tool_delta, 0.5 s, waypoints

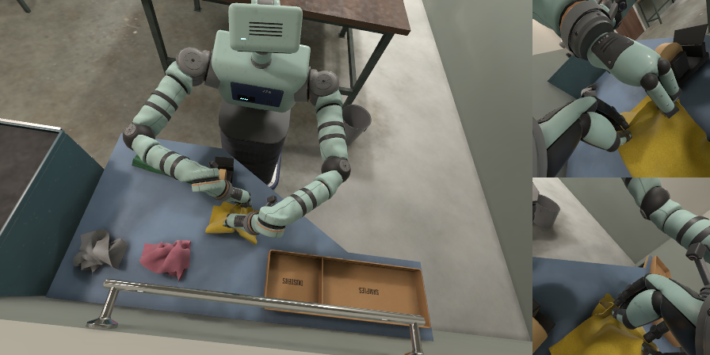R 0 787 280, 0 100 0, 99 0 -11, 0, tips 13 37 102, 17 48 104, 3 48 103. L -8 788 205, 1 100 7, 99 0 -11, 1, tips 13 -36 102, 17 -49 104, 3 -49 104. Base. Camera 875, 10 90 43, 99 -11 0

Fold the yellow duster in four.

R492506444500500501500t502505498i500495498m500500500 L496505444500500500499t501493497i501504499m500502499 B500500500
